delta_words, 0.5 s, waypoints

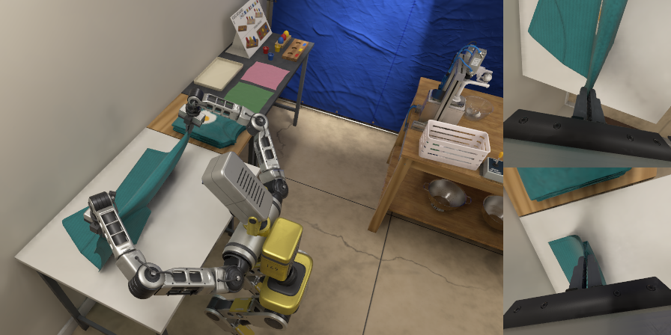R -246 1158 1318, -23 97 10, 89 25 -38, 5. L -487 1158 745, -23 97 9, 89 24 -38, 4. Base. Camera 1385, 3 73 68, 100 -4 0

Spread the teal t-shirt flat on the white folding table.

R left 18 up 22 away 2 tipaway 1 cw 1 tipleft 1 open 1 L left 30 up 22 away 7 tipaway 1 cw 1 tipleft 2 close 4 B499500500
